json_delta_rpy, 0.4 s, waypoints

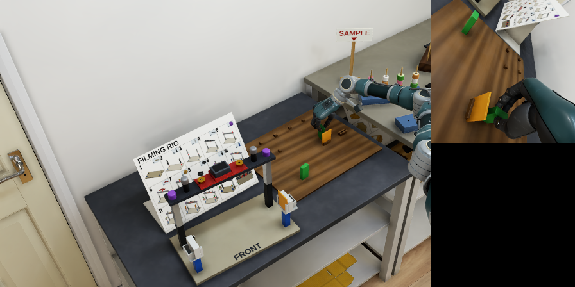R 176 -750 834, 3 -21 -98, 99 15 0, 10, tips 15 34 124, 24 58 126, 6 59 125, -10 40 63, -21 39 57. Base. Camera 713 740 2085, -4 -77 -64, -98 15 -11

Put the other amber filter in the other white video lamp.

{"arm": {"position": {"x": 5.2, "y": 2.6, "z": 48.4}, "rotation": {"roll": 0.0, "pitch": -0.1, "yaw": -6.2}, "grip": 0.00, "thumb": {"thumb_x": 1.9, "thumb_y": 16.5, "thumb_z": -5.8}, "index": {"index_x": -2.0, "index_y": -11.0, "index_z": -3.9}, "middle": {"middle_x": -0.3, "middle_y": -7.5, "middle_z": -3.6}, "ring": {"ring_x": 0.0, "ring_y": 0.0, "ring_z": -4.0}, "little": {"little_x": 0.1, "little_y": 0.7, "little_z": -3.5}}, "base": {"forward": 0.2, "left": -0.8, "turn_left": -0.1}}
